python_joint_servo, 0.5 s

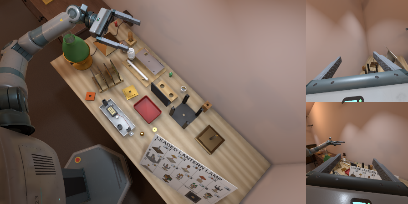R joints 3 34 29 135 -72 72 -17, 453 -247 1263, 45 89 -7, 86 -45 -22, 128. L joints -20 57 37 113 -56 46 -58, 539 470 1246, 77 -63 -7, -63 -77 -8, 128. Torso joints 852. Base. Camera 419 -82 1927, 14 32 -94, 94 -33 3
right.servo_j([0.052, 0.599, 0.503, 2.351, -1.255, 1.262, -0.290])
right.gripper.move(0.128)
left.servo_j([-0.354, 0.988, 0.645, 1.967, -0.980, 0.796, -1.007])
left.gripper.move(0.128)
torso.move(0.852)
base.move(0.000, 0.000, 0.000)

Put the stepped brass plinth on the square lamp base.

right.servo_j([0.048, 0.599, 0.510, 2.361, -1.252, 1.260, -0.285])
left.servo_j([-0.363, 0.981, 0.661, 1.973, -0.979, 0.801, -1.006])
base.move(0.044, -0.004, -0.123)
